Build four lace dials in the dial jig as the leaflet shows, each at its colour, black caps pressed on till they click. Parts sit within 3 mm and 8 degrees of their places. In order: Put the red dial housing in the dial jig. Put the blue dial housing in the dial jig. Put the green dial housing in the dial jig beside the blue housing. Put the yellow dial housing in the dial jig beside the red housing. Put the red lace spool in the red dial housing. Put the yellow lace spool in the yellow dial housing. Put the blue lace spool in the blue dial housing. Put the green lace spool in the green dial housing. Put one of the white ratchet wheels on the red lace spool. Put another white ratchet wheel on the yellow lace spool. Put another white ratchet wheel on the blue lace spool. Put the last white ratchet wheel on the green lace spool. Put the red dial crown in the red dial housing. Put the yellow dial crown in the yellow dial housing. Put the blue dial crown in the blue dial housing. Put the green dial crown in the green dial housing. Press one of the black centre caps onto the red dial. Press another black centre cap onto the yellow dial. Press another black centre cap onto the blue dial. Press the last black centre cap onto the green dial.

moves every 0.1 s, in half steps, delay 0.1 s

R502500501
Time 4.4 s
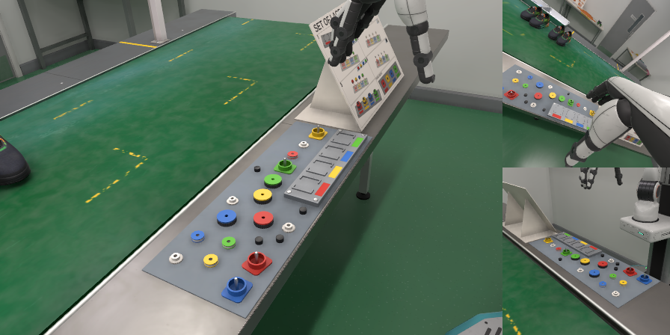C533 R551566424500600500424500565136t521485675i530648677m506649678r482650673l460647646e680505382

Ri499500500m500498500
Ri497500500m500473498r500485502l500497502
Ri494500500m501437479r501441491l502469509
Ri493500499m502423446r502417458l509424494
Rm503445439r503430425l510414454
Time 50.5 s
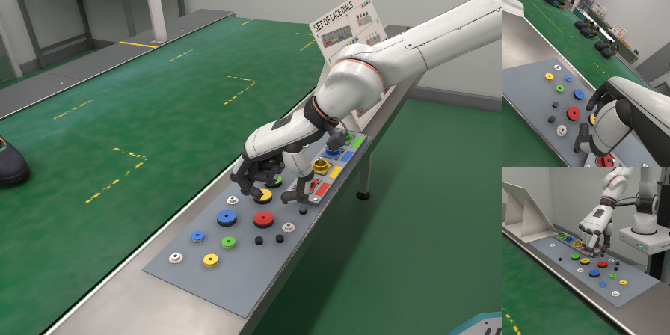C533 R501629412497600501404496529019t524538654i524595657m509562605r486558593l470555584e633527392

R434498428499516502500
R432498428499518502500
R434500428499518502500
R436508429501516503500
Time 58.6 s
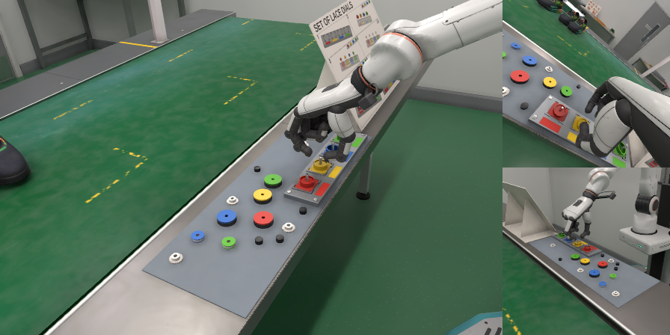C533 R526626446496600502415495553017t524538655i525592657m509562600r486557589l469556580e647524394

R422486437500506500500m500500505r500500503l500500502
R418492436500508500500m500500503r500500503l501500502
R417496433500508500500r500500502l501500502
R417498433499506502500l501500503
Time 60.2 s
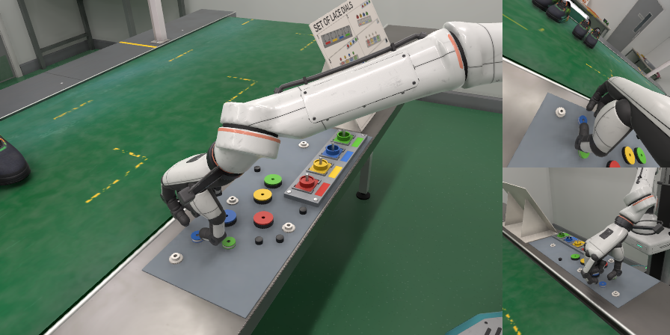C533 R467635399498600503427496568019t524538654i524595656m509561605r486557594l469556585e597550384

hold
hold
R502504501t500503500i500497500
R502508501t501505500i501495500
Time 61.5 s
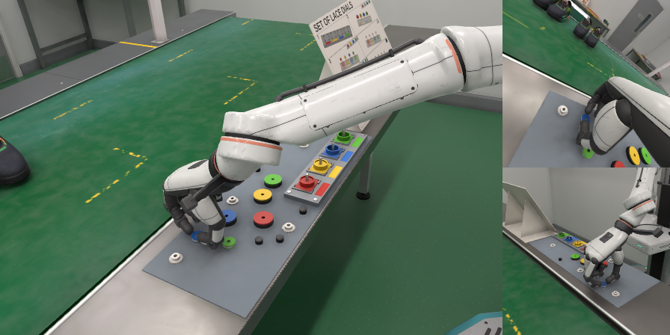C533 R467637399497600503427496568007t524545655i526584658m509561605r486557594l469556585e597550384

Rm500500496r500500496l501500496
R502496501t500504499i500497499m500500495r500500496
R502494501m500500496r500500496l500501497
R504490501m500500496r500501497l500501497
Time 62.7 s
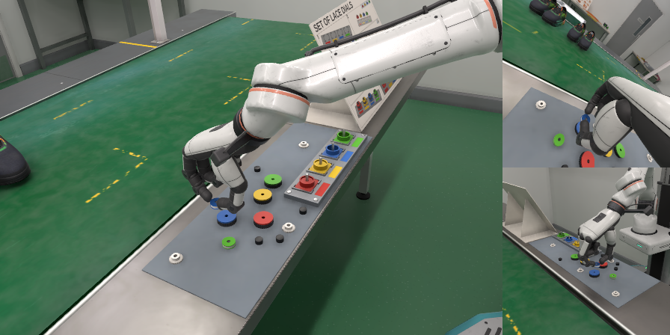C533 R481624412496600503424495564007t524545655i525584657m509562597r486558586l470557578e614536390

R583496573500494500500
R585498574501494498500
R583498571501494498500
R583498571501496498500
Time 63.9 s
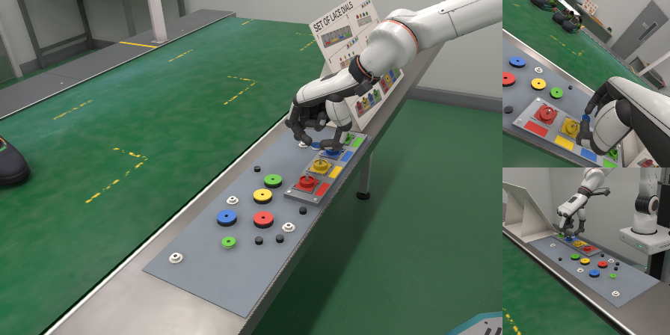C533 R531624457496600502415495553007t524545655i525584657m509562597r486558586l470557578e648524395

R538510532501498498500
R520508515
hold
hold
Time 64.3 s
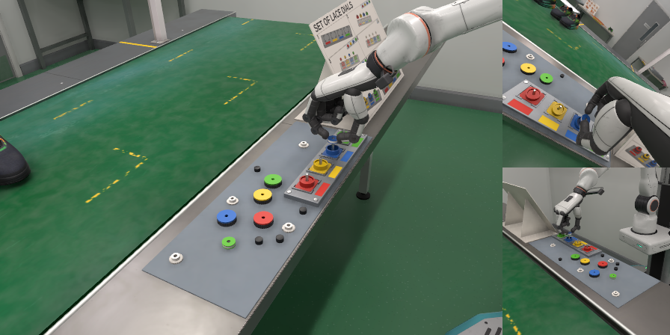C533 R540626465496600502414495551007t524545655i525584657m509562597r486558586l470557578e651524395

R500498500
hold
hold
hold
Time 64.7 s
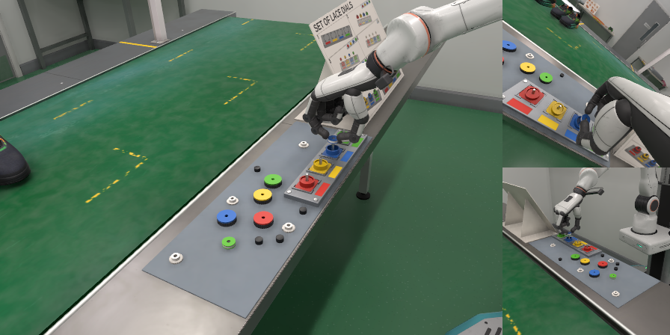C533 R539626465496600502414496551007t524545655i525584657m509562597r486558586l470557578e651524395

R501500498
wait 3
R500500500
R500502500
R502504501
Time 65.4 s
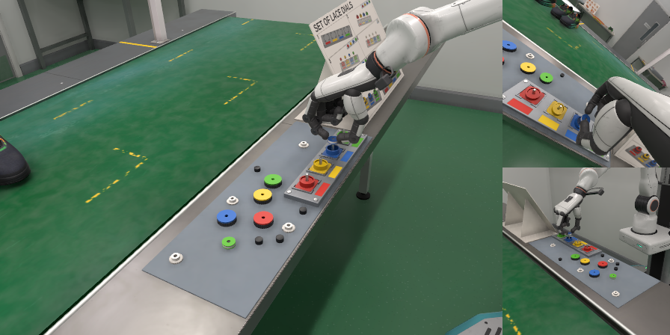C533 R539626465496600502414496551007t524545655i525584657m509562597r486558586l470557578e650524395

R503506499
R503510499
R503514499
R502514501
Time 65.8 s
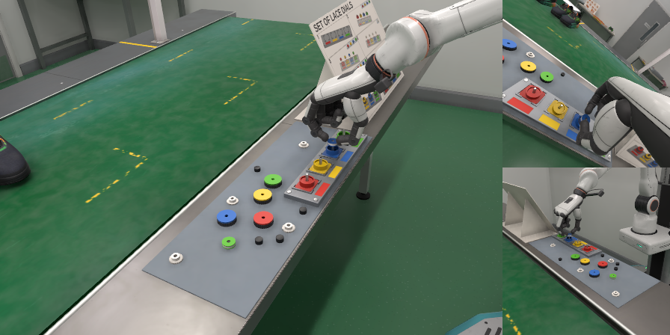C533 R539628465496600502414496551007t524545655i525584657m509562597r486558586l470557578e650524396

R502514501
R502512501
R503508499
hold
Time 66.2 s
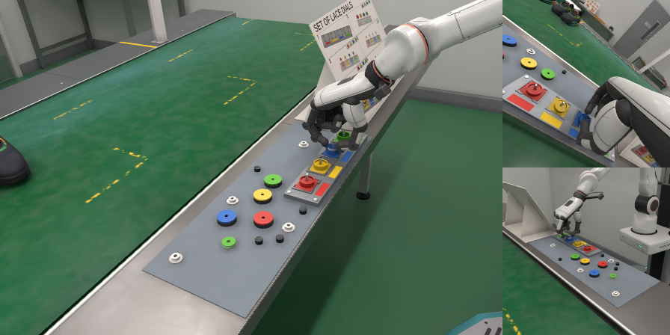C533 R539632465497600502414496551007t524545655i525584657m509562597r486558586l470557578e649524396

R500500500
hold
hold
R503498499t500502499
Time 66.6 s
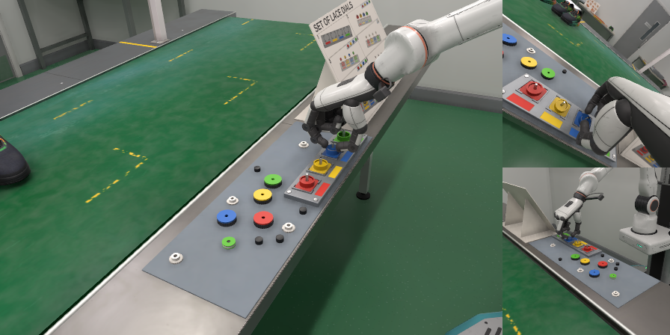C533 R539632465496600502414496551007t524545655i525584657m509562597r486558586l470557578e648524397

R503496499t500501500i500499500
R500494500t500499500i500501500
R500490500t500498500i500502500
R496480492t500497500i500503500
R487468483t500494500i499508500m500500503r500500503l500500502
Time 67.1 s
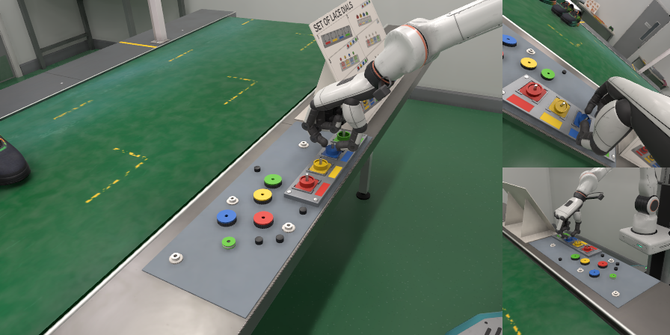C533 R539631465496600502414496551009t524544655i525585657m509562597r486558586l470557578e649524396

R468468459t500494499i499509499m500500506
R448476436t500497499m500500506r499501504l500500502
R438486422t500499500m500500504r500500503l500500502
R436492421m500500502r500500503l500500502
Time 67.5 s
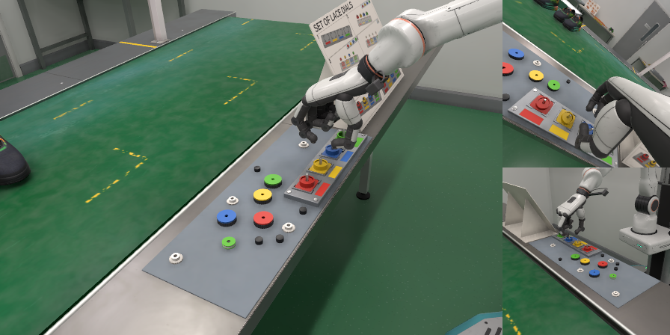C533 R532625456496600502414496552018t524538654i524594657m509561603r486558589l469557580e649524394

R435496418m500500502l500500502
R433498418r500499502l501500502
R435500418
R435498418l501499501
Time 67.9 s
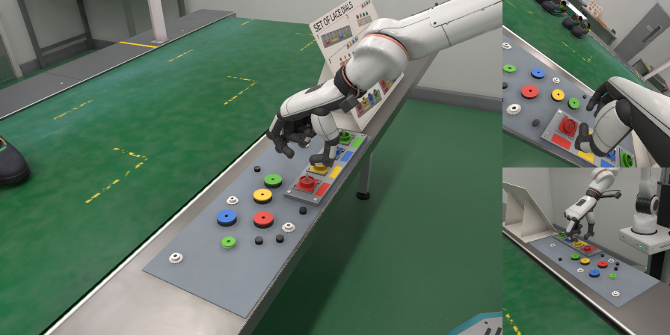C533 R516624437497600503415496552019t524538655i524595656m509561605r486557593l469557583e641525393

R435498418l500499501
R436498421
R436498421
R435498418
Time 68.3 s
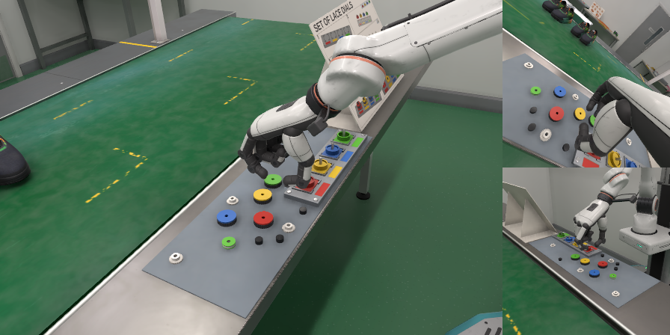C533 R502624419497600503415496552019t524538655i524595656m509561605r486557594l469556584e631528391

R436502421
R438508423
R444522430
R451534439
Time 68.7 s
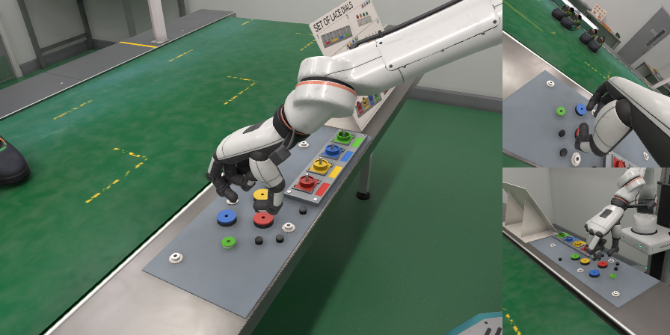C533 R488626401497600503415496552019t524538655i524595656m509561605r486557594l469556584e618534387

R469542460
R488540481
R498524495
hold
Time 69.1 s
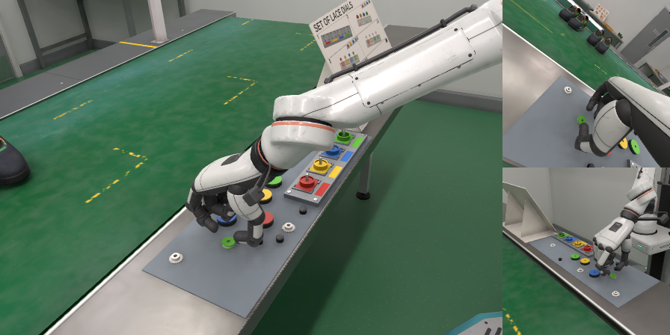C533 R481635394497600503415496552019t524538655i524595656m509561605r486557594l469556584e612537385

hold
hold
hold
hold
hold
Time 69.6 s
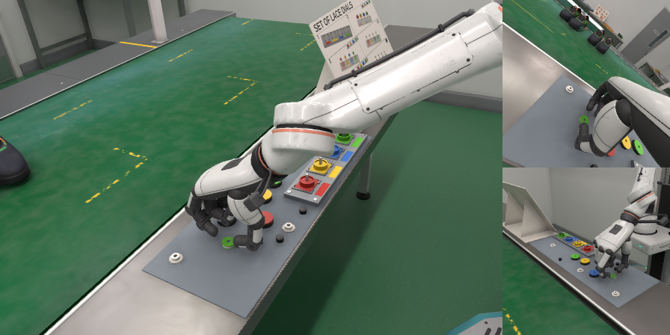C533 R481635394496600503414496552019t524538655i524595656m509561605r486557594l469556584e612537385

R504496501
hold
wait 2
R503504499t500505500i500495500
R503508499
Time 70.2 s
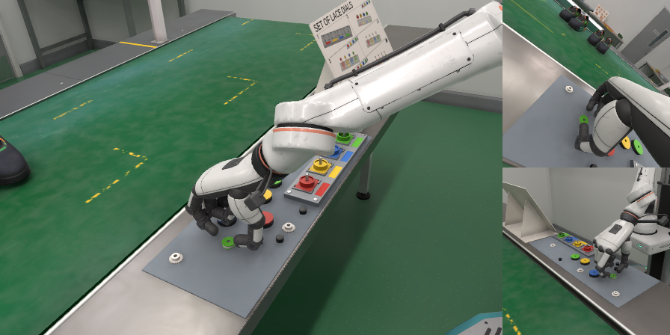C533 R482635394496600503415496552019t524538655i524595656m509561605r486557594l469556584e613537385

R502508501i500495500
R502504501i501495500
Rt500501500i500495500
Rt500502500i500495500
